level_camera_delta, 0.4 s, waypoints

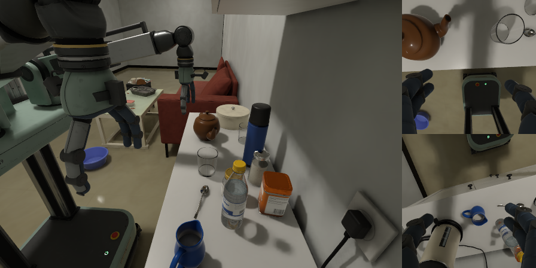R -148 192 257, 0 100 0, 26 0 97, 107, tips 0 -63 146, 12 61 147, -12 61 147. L -49 261 717, 3 100 0, -15 0 -99, 108, tips 0 63 146, 12 -62 147, -12 -62 147. Camera 499, 1 48 88, 100 -2 0

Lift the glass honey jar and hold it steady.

R500500500500605500478t500510500i500489500m500489500 L522506445506566483487t500495500i500506500m500506500
